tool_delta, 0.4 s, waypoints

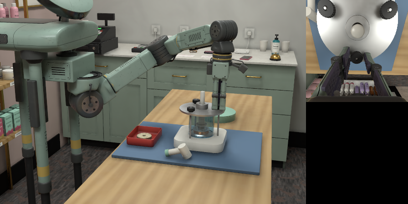R 229 397 1355, -1 100 0, 25 0 97, 31. Base. Camera 564, 0 28 96, 100 0 0

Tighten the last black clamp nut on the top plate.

R501500499500500394500 B500500500
